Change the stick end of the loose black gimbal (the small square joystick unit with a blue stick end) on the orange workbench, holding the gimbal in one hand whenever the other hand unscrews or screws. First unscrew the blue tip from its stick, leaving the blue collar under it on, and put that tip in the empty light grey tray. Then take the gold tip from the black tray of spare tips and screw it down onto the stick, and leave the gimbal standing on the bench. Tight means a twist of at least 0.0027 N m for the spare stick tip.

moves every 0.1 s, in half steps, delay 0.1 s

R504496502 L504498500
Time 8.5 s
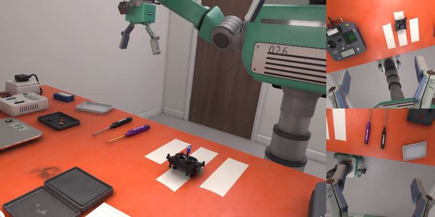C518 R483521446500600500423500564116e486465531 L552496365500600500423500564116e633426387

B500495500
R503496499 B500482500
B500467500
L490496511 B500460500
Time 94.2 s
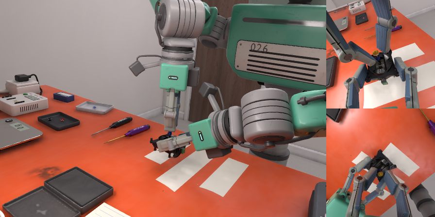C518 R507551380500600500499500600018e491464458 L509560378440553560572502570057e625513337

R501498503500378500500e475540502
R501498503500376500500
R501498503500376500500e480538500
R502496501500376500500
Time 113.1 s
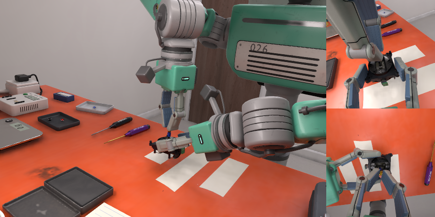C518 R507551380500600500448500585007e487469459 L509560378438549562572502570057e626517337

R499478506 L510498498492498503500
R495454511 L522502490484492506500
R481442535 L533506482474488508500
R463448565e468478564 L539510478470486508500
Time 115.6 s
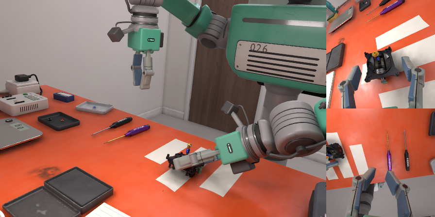C518 R489536409500600500448500585024e474461490 L519569372427557539561528574082e633502333

L521478492
R502496501 L539456483
L548434478
L544426481
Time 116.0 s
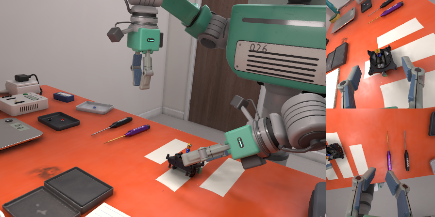C518 R488536409500600500448500585024e474461490 L525561369427557538561529574082e641497331

L534424483
L525428489
L519438493
L516452494
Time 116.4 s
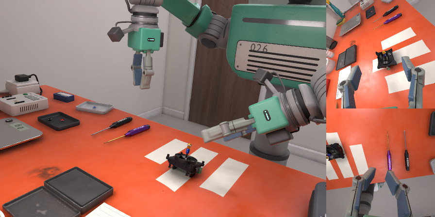C518 R489536409500600500448500585024e474461490 L530547366427557538561529574082e649489331

L510472498
L504488500
hold
hold
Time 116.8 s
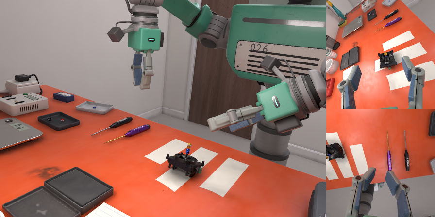C518 R489536409500600500448500585024e474461490 L532544365428557538561528574082e651487331

hold
hold
hold
hold
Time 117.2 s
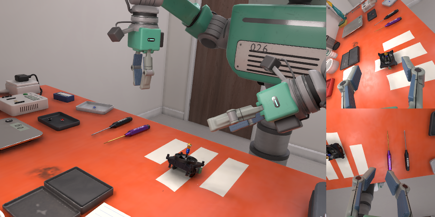C518 R489536409500600500448500585024e474461490 L532544365427557539561528574082e651488331

hold
hold
hold
hold
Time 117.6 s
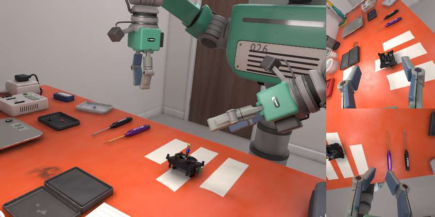C518 R489536409500600500448500585024e474461490 L532544365427557539561528574082e651488331

done
